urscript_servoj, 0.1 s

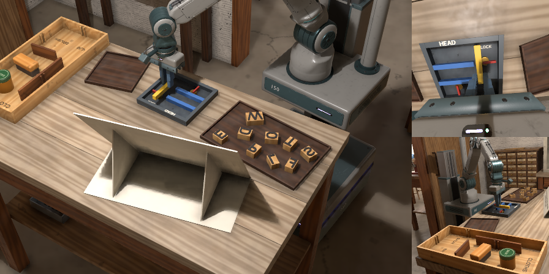R joints 13 28 -21 94 11 60 -42, 518 -252 55, 0 0 -100, 8 -100 0, 12. Torso joints 370. Camera 1512 743 1224, -54 -45 -71, -63 77 -2
servoj([0.2267, 0.4812, -0.3739, 1.6483, 0.1963, 1.0478, -0.7387])
rq_move(228)
set_torso([0.370])

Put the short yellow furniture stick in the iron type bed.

servoj([0.2273, 0.4825, -0.3677, 1.6592, 0.1955, 1.0366, -0.7548])
rq_move(255)
